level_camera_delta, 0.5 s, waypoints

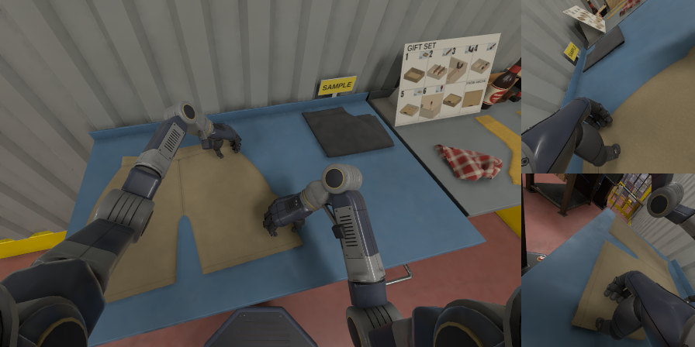R 68 604 256, 0 100 0, -99 0 -13, 41, tips 15 19 124, 21 74 126, 4 75 125, -13 75 122, -27 77 109. L -117 603 555, -1 100 4, -86 1 -52, 40, tips 15 -19 125, 21 -75 126, 4 -74 125, -12 -75 122, -28 -76 110. Base. Head 0 53. Camera 1447, 0 80 60, 100 0 0

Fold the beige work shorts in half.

R499508500500500500501t500500500m500500500l500500500 L500508499500500500501t500500500i500500500m500500501r500500500l500500500 B500500500 E500500
